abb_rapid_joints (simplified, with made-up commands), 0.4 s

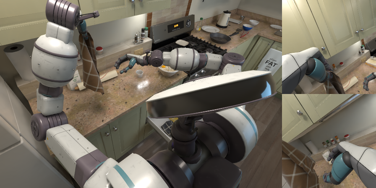R joints 113 70 -96 116 83 -17 79, 718 -159 1217, 10 89 -45, 100 -9 4, 48, tips 21 24 153, 30 93 155, 6 92 155. L joints 97 15 -25 105 42 -104 38, 737 15 1477, 31 -29 -90, -91 19 -37, 0, tips 21 -48 154, 31 -62 155, 9 -60 154. Torso joints 503. Base. Camera 6 254 1796, 54 -46 -71, -62 -78 4
T_ROB_R: MoveAbsJ [113.3,69.7,-96.2,116.0,82.6,-16.8,78.9], v10, fine, tool0;
T_ROB_R: g_MoveTo 48.5;
T_ROB_R: Set_thumb [21.5,23.5,153.4];
T_ROB_R: Set_index [29.5,92.6,154.6];
T_ROB_R: Set_middle [6.1,92.1,154.5];
T_ROB_L: MoveAbsJ [97.1,15.1,-25.2,105.3,41.7,-103.8,38.4], v10, fine, tool0;
T_ROB_L: g_MoveTo 0.0;
T_ROB_L: Set_thumb [21.1,-48.0,153.7];
T_ROB_L: Set_index [30.5,-61.8,154.7];
T_ROB_L: Set_middle [9.0,-59.7,153.8];
Set_torso [502.9];
Set_base [0.0,0.0,0.0];

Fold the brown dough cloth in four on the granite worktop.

T_ROB_R: MoveAbsJ [104.7,69.5,-88.7,121.4,45.3,-21.3,116.9], v100, fine, tool0;
T_ROB_R: g_MoveTo 38.6;
T_ROB_R: Set_thumb [21.5,28.7,153.4];
T_ROB_R: Set_index [29.5,88.2,154.6];
T_ROB_R: Set_middle [6.1,88.7,154.5];
T_ROB_L: MoveAbsJ [97.1,15.2,-25.2,105.3,41.6,-103.8,38.4], v10, fine, tool0;
T_ROB_L: Set_thumb [26.3,-84.7,137.0];
T_ROB_L: Set_index [28.0,-37.4,143.2];
T_ROB_L: Set_middle [6.8,-48.3,147.8];
Set_base [-0.1,-0.2,0.0];
